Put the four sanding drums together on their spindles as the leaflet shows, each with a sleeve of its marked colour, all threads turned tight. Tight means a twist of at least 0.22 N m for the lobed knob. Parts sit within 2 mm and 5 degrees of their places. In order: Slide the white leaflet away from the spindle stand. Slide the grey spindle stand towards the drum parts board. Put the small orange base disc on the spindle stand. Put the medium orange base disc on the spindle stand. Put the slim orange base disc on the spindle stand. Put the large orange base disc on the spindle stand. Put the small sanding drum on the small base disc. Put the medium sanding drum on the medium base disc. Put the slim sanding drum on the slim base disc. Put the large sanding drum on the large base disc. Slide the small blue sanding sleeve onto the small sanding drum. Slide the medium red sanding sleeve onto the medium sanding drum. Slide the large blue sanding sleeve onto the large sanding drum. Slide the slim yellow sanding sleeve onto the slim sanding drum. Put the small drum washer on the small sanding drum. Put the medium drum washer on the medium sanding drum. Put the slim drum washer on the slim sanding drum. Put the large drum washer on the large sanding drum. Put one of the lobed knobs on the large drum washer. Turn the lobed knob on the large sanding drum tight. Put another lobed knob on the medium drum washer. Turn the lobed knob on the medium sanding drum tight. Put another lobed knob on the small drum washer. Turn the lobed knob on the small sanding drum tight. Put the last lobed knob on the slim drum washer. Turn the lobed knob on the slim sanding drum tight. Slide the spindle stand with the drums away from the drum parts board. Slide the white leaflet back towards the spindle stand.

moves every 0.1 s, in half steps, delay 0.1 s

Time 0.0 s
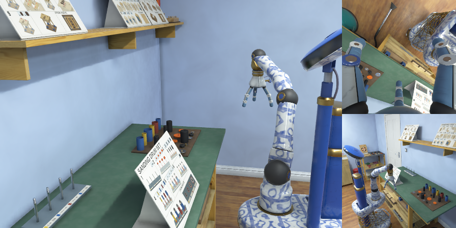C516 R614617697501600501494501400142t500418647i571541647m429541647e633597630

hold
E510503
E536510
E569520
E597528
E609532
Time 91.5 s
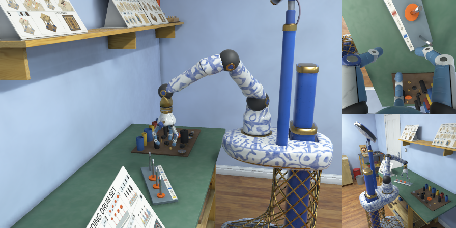C516 R494651645501600500428500570076t500454646i540523646m460523646e564550626

R513504614500482500500
R511506613502482500500
R510506611502482500500
R510508611502482500500
R511508613500482500500
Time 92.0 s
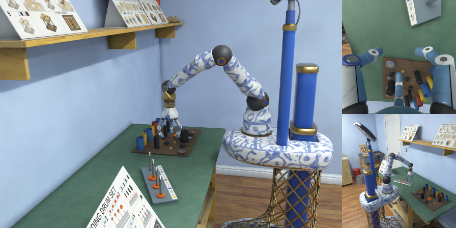C516 R497652675501600500417501556076t500454646i540523646m460523646e559546641

R511510613500482500500e472506556
R511510613502482500500e472510554
R512512610502480500500e471512559
R510514611500480502500e472512564
R511516613500482502500e473516566
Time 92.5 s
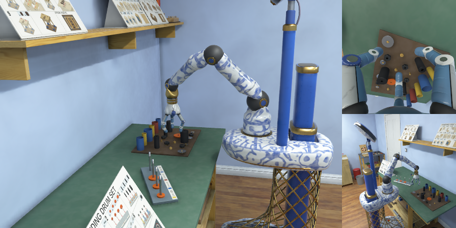C516 R500655704501600499409501541076t500454646i540523646m460523646e551548657

R511514613502482500500
R512516610502482500500
R512518610500484500500
R512520610500486502500
R510522611500486502500
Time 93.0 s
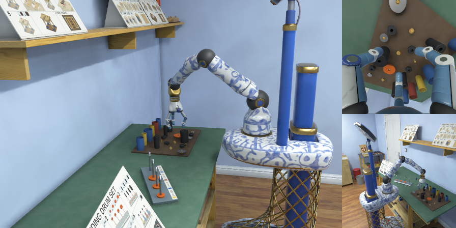C516 R503659731502600499404502527076t500454646i540523646m460523646e544554676

R510524611502490501500e485544574
R511526604502492501500e486550569
R510528592
R508528576500498502500
R504530550
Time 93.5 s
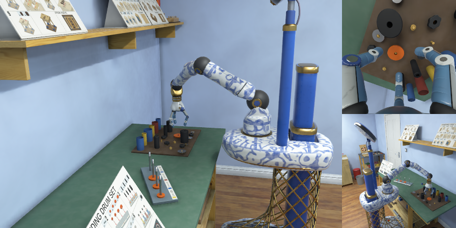C516 R507667761502600499402502518076t500454646i540523646m460523646e541566697

R503532528
R500534510
R500532502
R500518500
hold
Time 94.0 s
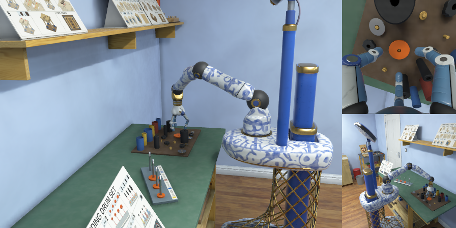C516 R507676767501600499402501517076t500454646i540523646m460523646e540573704

hold
hold
R500514500
R498528499
R498542499
R500548498
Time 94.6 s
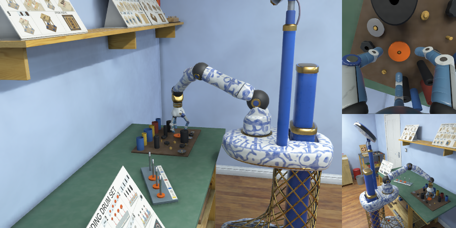C516 R507679766501600499402501518076t500454646i540523646m460523646e540575705

R500542500
R500530500t500503500i498499500m502499500
R500514500t500508500i493496500m507496500
R500504500502498500500t500512500i490494500m510494500
Rt500511500i490494500m510494500
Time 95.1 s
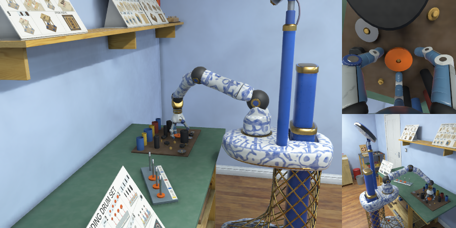C516 R507688766501600499402501518074t500456646i539523646m461523646e538580707

Rt500501500i498499500m502499500
Rt500503499i496497499m504497499
R500500500t500508498i490494497m509495497
R500498500t500510497i488493496m512493496
R500484500
R500468500
